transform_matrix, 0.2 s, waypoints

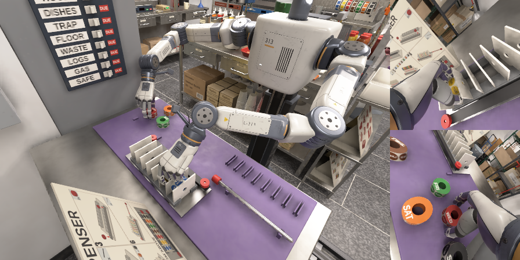R 540 -350 36, 0 0 -100, 77 64 0, 72, tips 15 3 124, 24 90 125, 6 91 126, -10 40 66, -22 39 59. L 715 34 73, -1 0 -100, -100 1 1, 34, tips 15 -13 125, 15 -80 125, 6 -45 63, -10 -43 56, -22 -42 50. Base. Camera 930 323 568, -55 -53 -65, -71 70 4
right matrix: -0.640 0.769 0.001 0.540 0.769 0.640 -0.002 -0.350 -0.002 -0.001 -1.000 0.036; gripper: 0.072; thumb: 0.015 0.003 0.124; index: 0.024 0.090 0.125; middle: 0.006 0.091 0.126; ring: -0.010 0.040 0.066; little: -0.022 0.039 0.059
left matrix: -0.013 -1.000 -0.006 0.715 -1.000 0.013 0.004 0.034 -0.004 0.006 -1.000 0.073; gripper: 0.034; thumb: 0.015 -0.013 0.125; index: 0.015 -0.080 0.125; middle: 0.006 -0.045 0.063; ring: -0.010 -0.043 0.056; little: -0.022 -0.042 0.050
base: 0.000 0.000 0.000

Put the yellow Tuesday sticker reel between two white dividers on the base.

right matrix: -0.640 0.769 0.001 0.540 0.769 0.640 -0.001 -0.351 -0.002 0.000 -1.000 0.036; index: 0.024 0.091 0.125
left matrix: -0.007 -1.000 -0.009 0.715 -1.000 0.007 0.003 0.034 -0.003 0.010 -1.000 0.069; gripper: 0.019; thumb: 0.016 -0.027 0.123; index: 0.016 -0.067 0.124; ring: -0.010 -0.043 0.055; little: -0.021 -0.041 0.051
